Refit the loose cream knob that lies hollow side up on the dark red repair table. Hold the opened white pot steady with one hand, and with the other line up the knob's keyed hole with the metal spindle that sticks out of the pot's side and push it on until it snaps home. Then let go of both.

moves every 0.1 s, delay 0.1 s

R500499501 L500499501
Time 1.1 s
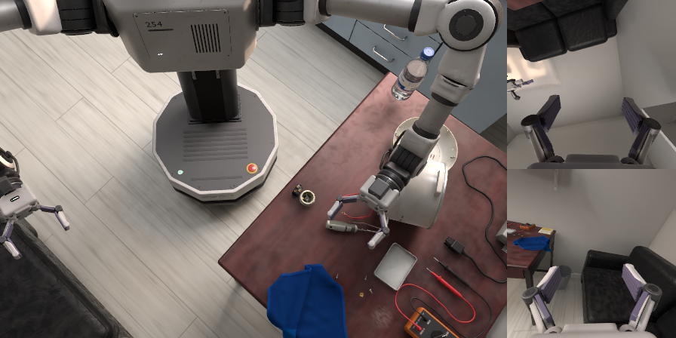C572 R386721283562507422427470439096e323654363 L551722288433507426570472434096e599655374

R500497501 L500497501
R500491501e502491497 L500491501e498491497
R499482502e502483497 L500482502e498483497
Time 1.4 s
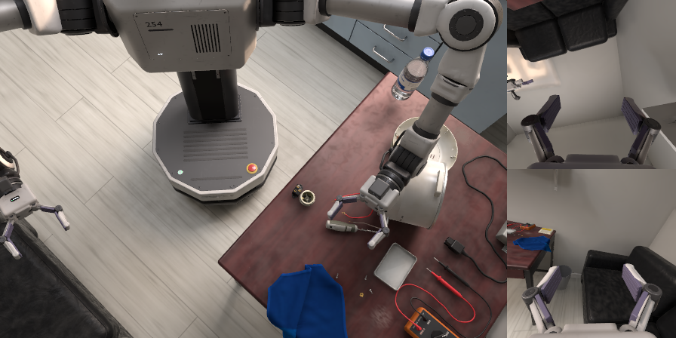C572 R386721283562507422427470439096e323654363 L551722288433507426570472434096e599655374

R499474502e502475498 L500474502e498475497
R499469502e500472501 L500469502e499472500
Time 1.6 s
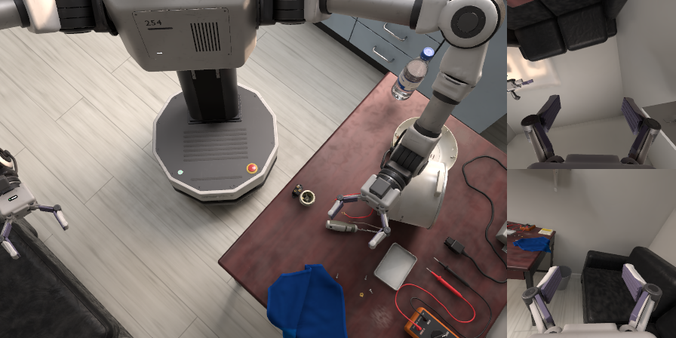C572 R386718283562507422427470439096e323652364 L551719288433507426570472434096e599652375

R500470501e501473500 L500470501e499473500
R500474501e502475498 L500473501e498475498
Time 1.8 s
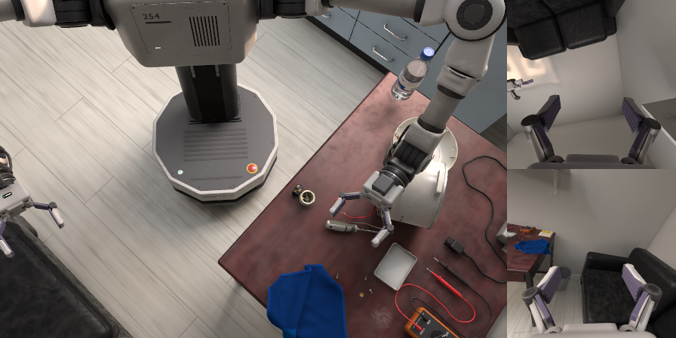C572 R386713283562507422427470439096e323647364 L551713288433507426570472434096e599647375

R500476501e503476496 L500476501e498476497
R500477501e503476496 L500477501e498476496
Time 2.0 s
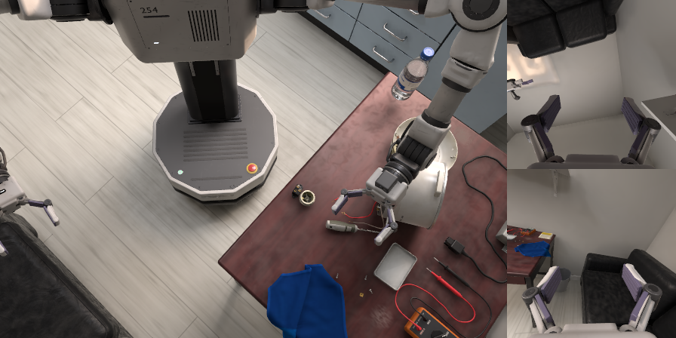C572 R386708283562507422427470439096e323642365 L551708288433507426570472434096e600642376

R500475501e502475497 L500476501e498476497
R500476502e503476496 L500476502e498477496
